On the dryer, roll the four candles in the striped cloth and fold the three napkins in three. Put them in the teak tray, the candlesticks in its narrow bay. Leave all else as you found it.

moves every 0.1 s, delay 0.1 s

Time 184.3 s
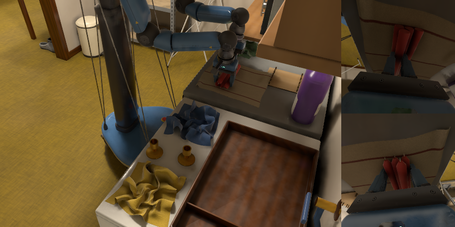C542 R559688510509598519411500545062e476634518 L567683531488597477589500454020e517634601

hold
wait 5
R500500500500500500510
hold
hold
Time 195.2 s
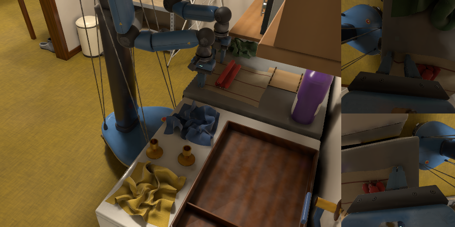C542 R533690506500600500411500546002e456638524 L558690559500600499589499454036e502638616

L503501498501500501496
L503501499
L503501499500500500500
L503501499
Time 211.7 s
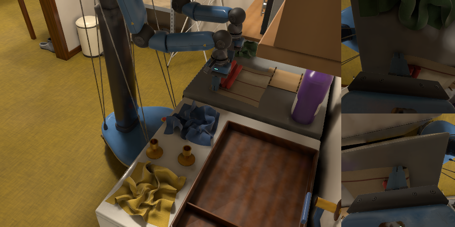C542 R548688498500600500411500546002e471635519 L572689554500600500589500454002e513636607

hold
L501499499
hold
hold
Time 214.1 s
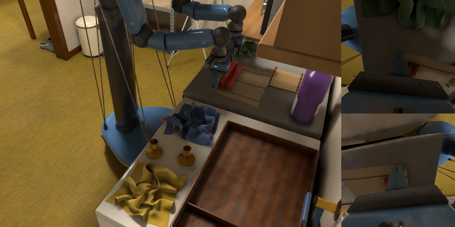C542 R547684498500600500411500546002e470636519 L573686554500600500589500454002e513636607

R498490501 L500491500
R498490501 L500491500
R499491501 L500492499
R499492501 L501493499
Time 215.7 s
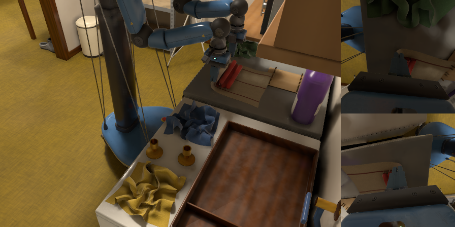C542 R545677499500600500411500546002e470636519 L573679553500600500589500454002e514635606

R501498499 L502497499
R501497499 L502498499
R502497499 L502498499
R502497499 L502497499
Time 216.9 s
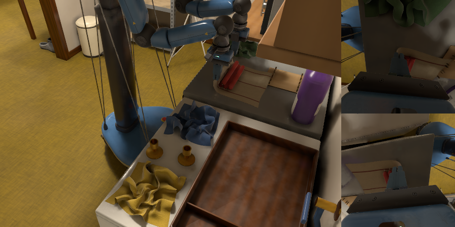C542 R548674498500600500411500546002e473635518 L576676552500600500589500454002e517635604

R501497499 L502497499
R502497499 L502497499
R502497499
R502497499 L502498500
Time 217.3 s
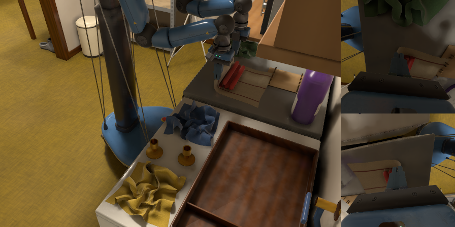C542 R548673497500600500411500546002e474634518 L577675552500600500589500454002e518634603

R502497499 L502497499
R502498499 L502497499
R501498499 L501498499
R501498500 L501498500
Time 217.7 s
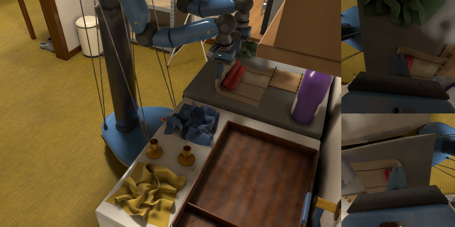C542 R549672497500600500411500546002e475634518 L577674551500600500589500454002e519634602

R501498500
L500499500
hold
hold
hold
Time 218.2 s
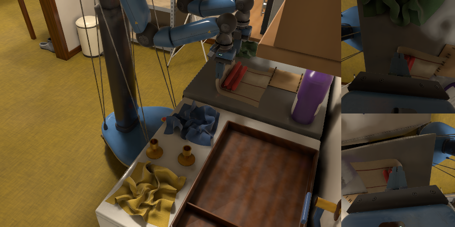C542 R550671497500600500411500546002e476634517 L578673551500600500589500454002e519634602

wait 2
R501500499 L502499499
R503500498 L503499498
R505500498 L505500497
R507500497 L506501497
R507500496 L507500497
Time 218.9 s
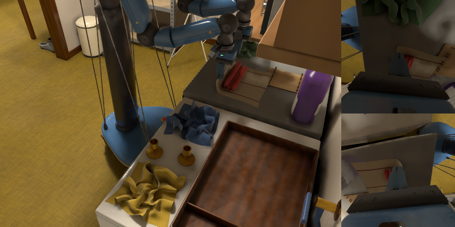C542 R551671496500600500411500546002e477633517 L579673550500600500589500454002e520633601

R507500496 L506500497
R507501497 L506501497
R507501497 L506501497
R507502496 L506502497
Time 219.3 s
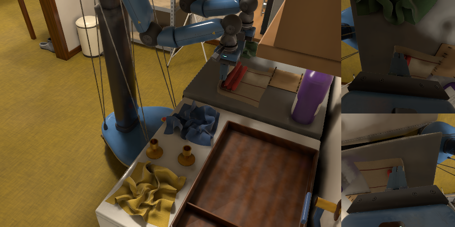C542 R554672494500600500411500546002e480632516 L582674549500600500589500454002e522632600

R507503496 L506503497
R507504497 L505503497
R506504497 L505503497
R505504497 L505503498
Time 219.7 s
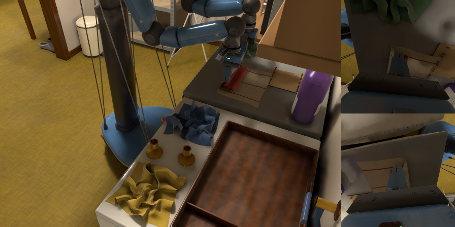C542 R557673493500600500411500546002e483631515 L584675548500600500589500454002e524631598

R506505497 L504503498
R506506497 L504504498
R505506498 L504504498
R504507498 L503504499
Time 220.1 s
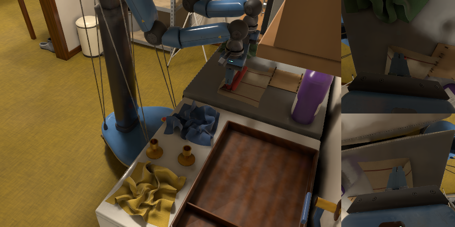C542 R560675491500600500411500546002e485630514 L586677547500600500589500454002e526630597

R503507499 L503505499
R501507499 L502505499
R501507499 L502504499
R500507500 L501505499
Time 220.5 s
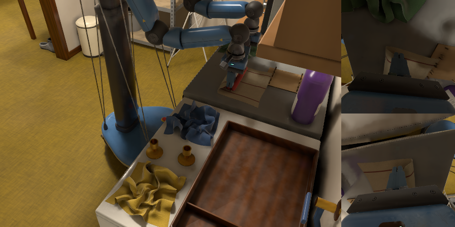C542 R561678491500600500411500546002e486630514 L588679546500600500589500454002e527630597

R500506500 L500504499
R500505500 L500503500
R500503500 L500502500
hold
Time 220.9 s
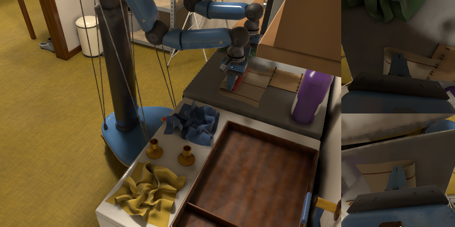C542 R562681490500600500411500546002e485630514 L588681546500600500589500454002e527630596

R500500500
hold
hold
R500501500 L501501500
R501502500 L501502500
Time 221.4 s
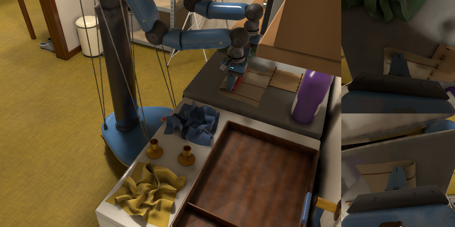C542 R562682490500600500411500546002e485630514 L588681546500600500589500454002e527630596

R502502499 L501503500
R502502499 L501503499
hold
hold
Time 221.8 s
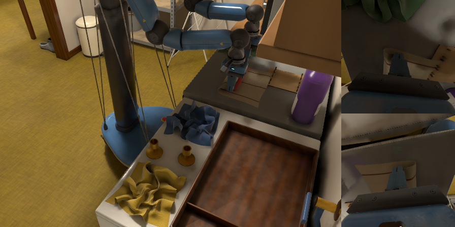C542 R562683490500600500411500546002e486629514 L589682545500600500589500454002e527630596

hold
hold
R501501500500500500510 L501502500500500500510
R502503499 L503503499
R504504498 L505504498
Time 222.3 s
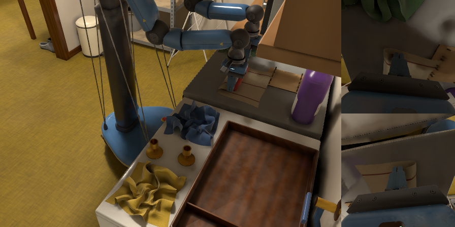C542 R562683490500600500411500546002e486629514 L589682545500600500589500454002e527629596

R506503496 L506504497
R507503496 L507504496
R508503496 L508504495
R508502496 L508503496
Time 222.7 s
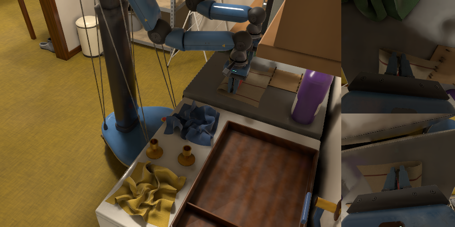C542 R565685489500600500411500546012e489628513 L592684544500600500589500454012e529628595

R508501496 L509501496
R507500496 L508499496
R507497496 L507497496
R506493497 L506494497
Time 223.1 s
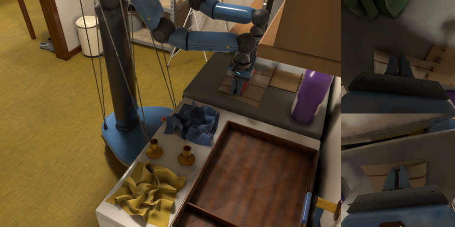C542 R568686487500600500411500546012e492626511 L595685542500600500589500454012e533626592

R505491498 L504492498
R503490499 L502491499
R501491501 L501491499
R499492503 L499492499
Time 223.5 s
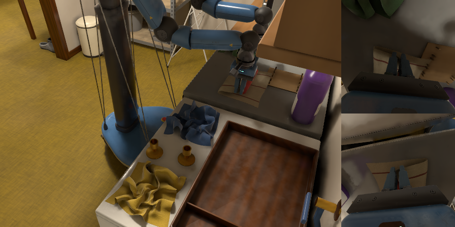C542 R570682486500600500411500546012e494624510 L597682541500600500589500454012e535625591

R498492503 L497492499
R497492504 L496492499
R497491505 L495491499
R496492505 L494492499
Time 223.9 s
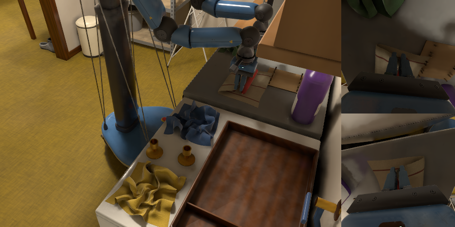C542 R570679487500600500411500546012e494625511 L596679541500600500589500454012e534625591

R496493505 L494493500
R496495505 L495495500
R497497504 L497497500
L498499500
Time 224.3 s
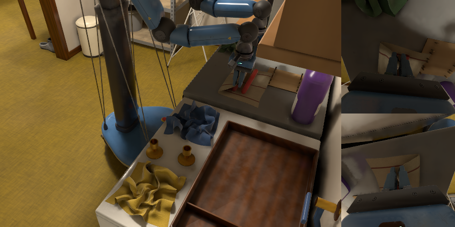C542 R568676489500600500411500546012e492626512 L594676540500600500589500454012e533626591

hold
hold
hold
hold
R499503499 L501502501
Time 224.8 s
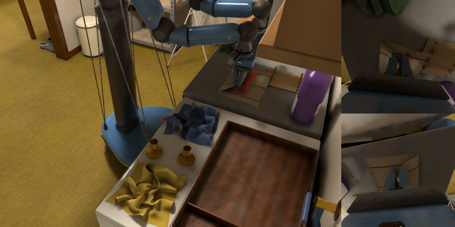C542 R568676490500600500411500546012e492626512 L594676540500600500589500454012e532626591

R499505498 L501505501
R500507498 L501507501
R501507498 L501507501
R500506498 L501506501
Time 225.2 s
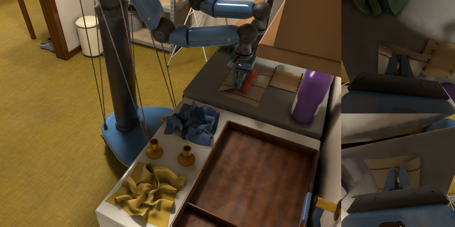C542 R568678489500600500411500546012e492626512 L594678541500600500589500454012e533626592

R500505498 L501505501
R500504498 L501504501
R500501499
hold
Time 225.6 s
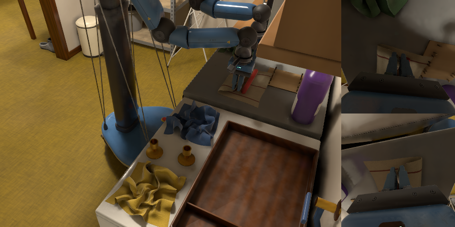C542 R568680488500600500411500546012e492626512 L595680541500600500589500454012e533626592

hold
R502499499500500500532 L502498499500500500532
R505497498 L504497498
R507495497 L507495496
R509493497 L508493494
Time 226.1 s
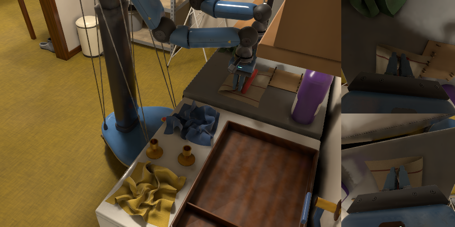C542 R569679488500600500411500546012e493625511 L595679541500600500589500454012e534625591

R510490498 L507490492
R510489499 L506489491
R510491501 L506491491
R510495502 L505495491
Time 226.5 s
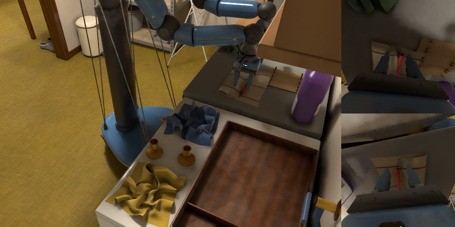C542 R573676487500600500411500546044e497623510 L599676537500600500589500454044e537622588

R510498504 L504498490
R511499505 L503499489
R511500506 L503500488
R512500507 L502501487
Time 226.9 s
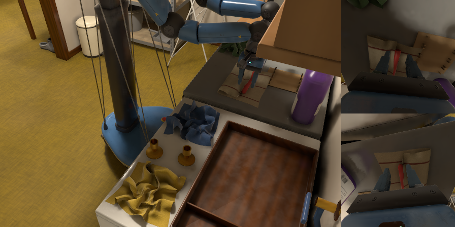C542 R578675488500600500411500546044e501620510 L601674533500600500589500454044e540619585

R512501509 L500501486
R511502510 L499501485
R510502510 L499502486
R509502509 L498502487
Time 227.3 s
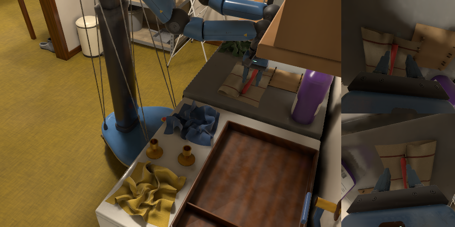C542 R583675492500600500411500546044e506616511 L601675527500600500589500454044e542615580

R507502507 L498502490
R504501505 L499501494
R502500502
L500499499
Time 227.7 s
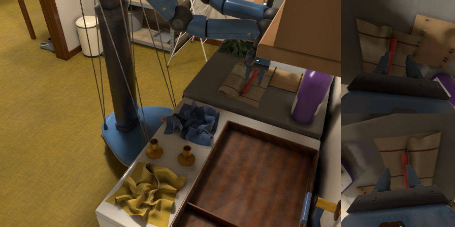C542 R586676495500600500411500546044e508614512 L600676522500600500589500454044e543613577

hold
hold
R496500498500500500486 L499500504500500500486
R491500496 L499500509
R487500494 L499500514
